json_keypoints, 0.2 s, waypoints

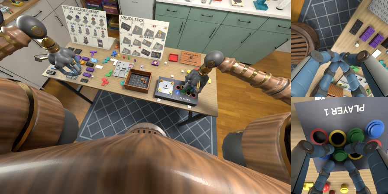R 493 -288 871, 0 0 -100, 86 51 0, 41, tips 0 -30 178, 30 0 179, 0 30 179, -30 0 179. L 454 519 988, 0 0 -100, 35 94 0, 5, tips 0 12 178, 13 0 177, 0 -12 178, -11 0 178. Base. Camera 85 16 1522, 41 4 -91, 11 -99 1
{"right": {"points": [493.3, -287.7, 991.1, 467.2, -303.3, 871.1, 519.5, -272.3, 871.1], "thumb": [0.0, -30.3, 178.3], "index": [30.1, -0.5, 178.5], "middle": [0.5, 30.1, 178.6], "ring": [-30.4, -0.3, 178.5]}, "left": {"points": [454.3, 518.9, 1108.3, 458.8, 530.1, 988.3, 450.1, 507.0, 988.4], "thumb": [0.0, 12.4, 178.4], "index": [12.6, 0.1, 177.3], "middle": [0.4, -11.8, 177.9], "ring": [-11.2, 0.2, 177.8]}, "base": [0.0, 0.0, 0.000]}

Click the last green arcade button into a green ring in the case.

{"right": {"points": [493.7, -287.1, 1007.2, 473.9, -299.6, 887.3, 513.1, -275.6, 887.1], "thumb": [0.0, -21.2, 178.3], "index": [20.5, -0.5, 178.6], "middle": [0.4, 20.5, 178.6], "ring": [-20.8, -0.3, 178.5]}, "left": {"points": [454.4, 518.4, 1108.5, 457.8, 527.8, 988.5, 450.8, 509.1, 988.5], "thumb": [0.0, 10.2, 176.9], "index": [10.3, 0.1, 176.9], "middle": [0.5, -8.9, 176.5], "ring": [-8.3, 0.3, 176.3]}, "base": [0.1, 0.0, 0.000]}
